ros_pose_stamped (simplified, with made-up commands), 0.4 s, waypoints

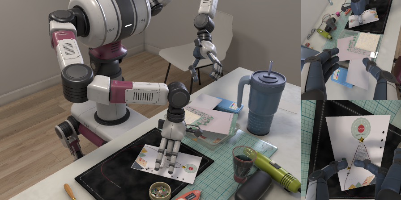R 647 -194 21, 7 -15 -99, 42 -89 16, 13, tips 0 -16 129, 23 102 130, 0 14 131, -23 102 130. L 541 114 184, 47 -53 -70, -88 -31 -36, 60, tips 0 40 145, 23 -38 146, 0 -38 146, -23 -38 146. Camera 1173 -797 738, -62 59 -52, 70 71 -2
right_pose: {position: {x: 0.6470, y: -0.1939, z: 0.0206}, orientation: {x: 0.973, y: 0.218, z: 0.016, w: 0.080}}
right_gripper: {position: 0.0127}
right_thumb: {thumb_x: 0.0000, thumb_y: -0.0162, thumb_z: 0.1292}
right_index: {index_x: 0.0230, index_y: 0.1019, index_z: 0.1296}
right_middle: {middle_x: 0.0000, middle_y: 0.0143, middle_z: 0.1310}
right_ring: {ring_x: -0.0230, ring_y: 0.1019, ring_z: 0.1296}
left_pose: {position: {x: 0.5410, y: 0.1137, z: 0.1840}, orientation: {x: 0.714, y: -0.584, z: 0.380, w: 0.061}}
left_gripper: {position: 0.0600}
left_thumb: {thumb_x: 0.0000, thumb_y: 0.0398, thumb_z: 0.1449}
left_index: {index_x: 0.0230, index_y: -0.0379, index_z: 0.1464}
left_middle: {middle_x: 0.0000, middle_y: -0.0379, middle_z: 0.1464}
left_ring: {ring_x: -0.0230, ring_y: -0.0379, ring_z: 0.1464}

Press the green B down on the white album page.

right_pose: {position: {x: 0.6481, y: -0.1944, z: 0.0116}, orientation: {x: 0.974, y: 0.213, z: 0.016, w: 0.080}}
right_gripper: {position: 0.0130}
right_thumb: {thumb_x: 0.0000, thumb_y: -0.0165, thumb_z: 0.1295}
right_index: {index_x: 0.0230, index_y: 0.1020, index_z: 0.1295}
right_middle: {middle_x: 0.0000, middle_y: 0.0144, middle_z: 0.1309}
right_ring: {ring_x: -0.0230, ring_y: 0.1020, ring_z: 0.1295}
left_pose: {position: {x: 0.5414, y: 0.1136, z: 0.1838}, orientation: {x: 0.715, y: -0.584, z: 0.380, w: 0.061}}
left_gripper: {position: 0.0598}
left_thumb: {thumb_x: 0.0000, thumb_y: 0.0394, thumb_z: 0.1448}
left_index: {index_x: 0.0230, index_y: -0.0388, index_z: 0.1467}
left_middle: {middle_x: 0.0000, middle_y: -0.0388, middle_z: 0.1467}
left_ring: {ring_x: -0.0230, ring_y: -0.0388, ring_z: 0.1467}
